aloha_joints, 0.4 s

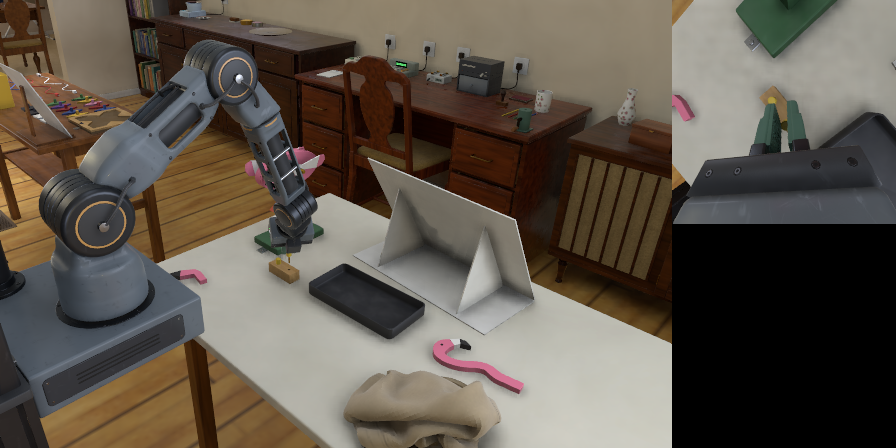R joints 3 49 111 -93 -31 -143, 525 71 872, 30 50 -81, 86 -52 -1, 12. Torso joints 585. Base. Camera -228 -827 1556, 63 62 -47, 70 -71 1
[0.058, 0.855, 1.934, -1.628, -0.546, -2.496, 0.12, 0.585, 0.000, 0.000, 0.000]

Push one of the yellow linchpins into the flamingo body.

[0.033, 0.775, 1.839, -1.883, -0.606, -2.233, 0.00, 0.585, 0.000, 0.000, 0.000]
